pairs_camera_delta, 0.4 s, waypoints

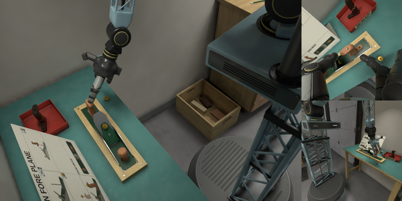R -239 -35 1075, -42 79 45, 6 -47 88, 66, tips 0 -54 176, 30 125 157, 0 35 178, -30 125 157. Base. Camera 923, -8 -66 -75

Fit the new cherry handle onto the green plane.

position x=-10 y=-1 z=-12 rotation rx=+4.4 ry=+16.1 rz=-1.7 grip=-19 thumb thumb_x=+0 thumb_y=+17 thumb_z=+0 index index_x=+0 index_y=+0 index_z=+0 middle middle_x=+0 middle_y=-4 middle_z=+0 ring ring_x=+0 ring_y=+1 ring_z=-1 | base forward=+0 left=+0 turn_left=+0.0
